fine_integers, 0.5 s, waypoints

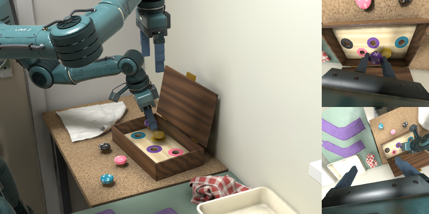R 464 -255 387, 0 0 -100, 0 100 0, 110. L 513 -42 102, 25 -1 -97, 6 100 0, 36. Base. Camera 122 -1456 841, 26 87 -43, 95 -30 -3
46364,-25480,38651,23,31410,-1,11000,51300,-4193,10194,834,28880,-52,3571,0,0,0

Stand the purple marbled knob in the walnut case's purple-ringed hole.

46362,-25463,38658,24,31412,7,11000,51753,-5555,5138,818,28891,-177,2367,2,0,0
